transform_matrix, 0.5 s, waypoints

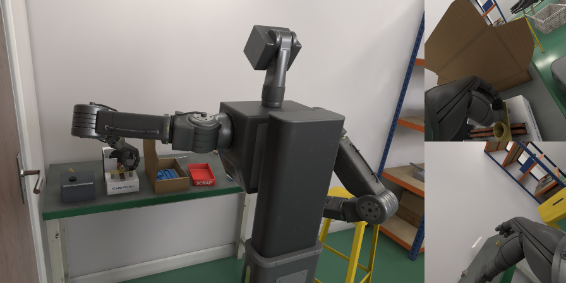R 289 -261 90, 96 28 6, 28 -96 4, 81, tips 13 -10 103, 18 89 104, 3 90 105, -11 90 102, -24 88 86. L 480 336 98, -1 1 -100, -37 93 1, 16, tips 12 -25 104, 20 -53 105, 5 -54 104, -8 -33 52, -17 -34 47. Base. Camera -693 540 653, 85 -41 -34, -40 -91 8
right matrix: -0.064 0.277 0.959 0.289 0.024 -0.960 0.279 -0.261 0.998 0.041 0.055 0.090; gripper: 0.081; thumb: 0.013 -0.010 0.103; index: 0.018 0.089 0.104; middle: 0.003 0.090 0.105; ring: -0.011 0.090 0.102; little: -0.024 0.088 0.086
left matrix: -0.930 -0.367 -0.011 0.480 -0.367 0.930 0.012 0.336 0.006 0.015 -1.000 0.098; gripper: 0.016; thumb: 0.012 -0.025 0.104; index: 0.020 -0.053 0.105; middle: 0.005 -0.054 0.104; ring: -0.008 -0.033 0.052; little: -0.017 -0.034 0.047
base: 0.000 0.000 0.000

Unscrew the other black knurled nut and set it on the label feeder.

right matrix: -0.066 0.276 0.959 0.289 0.025 -0.960 0.278 -0.261 0.997 0.043 0.057 0.090
left matrix: -0.241 -0.971 -0.008 0.480 -0.971 0.241 0.001 0.335 0.001 0.008 -1.000 0.099; gripper: 0.001; thumb: 0.016 -0.043 0.098; index: 0.018 -0.042 0.101; middle: 0.005 -0.046 0.101; ring: -0.008 -0.033 0.049; little: -0.018 -0.033 0.044
